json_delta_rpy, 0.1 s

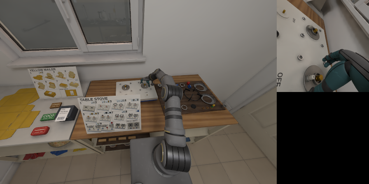R 672 17 112, 11 -3 -99, 59 80 4, 77, tips 14 -7 104, 18 87 105, 4 78 106. Base. Head -6 49. Camera 18 151 753, 66 -7 -75, -10 -100 0

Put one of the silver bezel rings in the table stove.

{"arm": {"grip": 1.00, "index": {"index_x": 0.5, "index_y": 1.9, "index_z": -1.0}, "middle": {"middle_x": 0.0, "middle_y": 1.2, "middle_z": -0.1}}}
